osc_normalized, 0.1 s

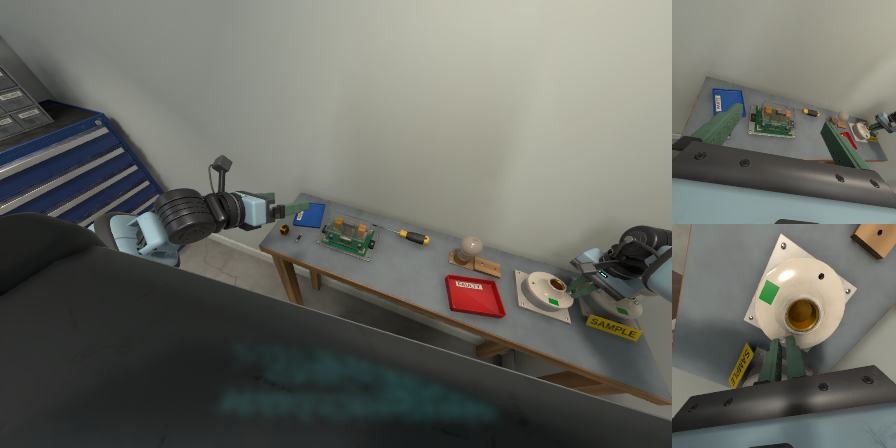R 519 -520 64, -1 0 -100, 80 59 -1, 8. L 418 246 281, 80 -39 -44, -30 -91 27, 110. Base. Camera 83 22 640, 63 19 -75, 29 -96 0

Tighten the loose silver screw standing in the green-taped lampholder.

[-0.007, 0.004, -0.001, -0.003, 0.004, -0.347, 1.00, 0.000, 0.000, 0.000, 0.000, 0.000, 0.000, -1.00, 0.000, 0.000, 0.000]
